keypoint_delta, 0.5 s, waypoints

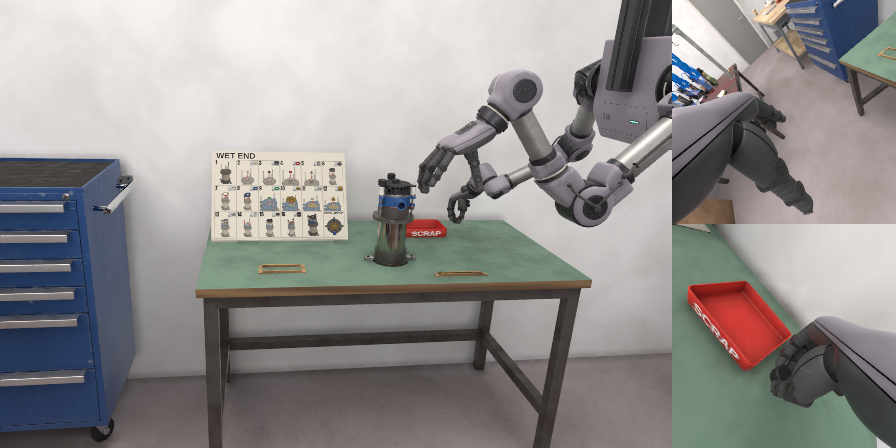R 491 579 1956, 1 100 0, -47 0 88, 18, tips 15 32 124, 22 65 125, 5 65 125, -12 42 55, -28 40 51. L 245 240 1047, 0 100 0, 100 0 6, 96, tips 15 12 123, 26 -105 124, 5 -106 125, -16 -106 122, -40 -102 103. Base. Camera 653, 1 30 95, 100 -4 0

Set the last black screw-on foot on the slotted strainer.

R444431430499500520498500480t502520493i499490497m500489496r500499500l500499500 L500500500t500500500i500500500m500500500 B500500500
